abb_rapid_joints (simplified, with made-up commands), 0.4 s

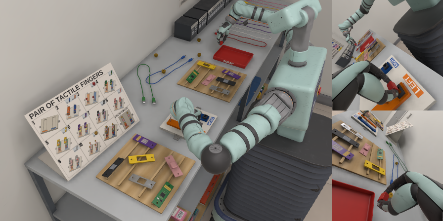R joints 37 83 -19 85 140 -86 -30, 499 -417 952, 1 3 -100, 50 86 3, 6, tips 13 27 104, 13 54 105, 6 38 53. L joints 37 88 -35 126 135 -67 -35, 352 235 906, -5 -4 -100, 0 100 -4, 7, tips 14 -26 104, 14 -53 105, 5 -38 53. Torso joints 210. Base. Camera 17 1109 1847, 35 -64 -68, -87 -49 1
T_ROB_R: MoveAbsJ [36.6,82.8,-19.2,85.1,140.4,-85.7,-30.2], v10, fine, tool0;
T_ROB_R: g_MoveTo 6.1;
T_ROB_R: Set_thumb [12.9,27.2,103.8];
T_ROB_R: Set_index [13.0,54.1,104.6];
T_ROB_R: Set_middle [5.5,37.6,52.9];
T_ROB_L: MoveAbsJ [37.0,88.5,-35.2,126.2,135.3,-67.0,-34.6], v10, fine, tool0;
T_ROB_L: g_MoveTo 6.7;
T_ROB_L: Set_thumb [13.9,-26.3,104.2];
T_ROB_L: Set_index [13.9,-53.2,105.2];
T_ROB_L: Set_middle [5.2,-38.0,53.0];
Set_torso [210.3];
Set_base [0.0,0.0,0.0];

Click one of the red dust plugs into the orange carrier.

T_ROB_R: g_MoveTo 0.0;
T_ROB_R: Set_thumb [14.5,42.0,98.4];
T_ROB_R: Set_index [15.5,39.6,99.1];
T_ROB_L: MoveAbsJ [35.9,88.6,-34.9,126.6,134.1,-66.1,-35.9], v20, fine, tool0;
T_ROB_L: g_MoveTo 0.0;
T_ROB_L: Set_thumb [15.9,-43.2,98.2];
T_ROB_L: Set_index [15.7,-36.9,99.1];
T_ROB_L: Set_middle [5.2,-38.1,53.0];
Set_base [0.0,0.2,0.0];
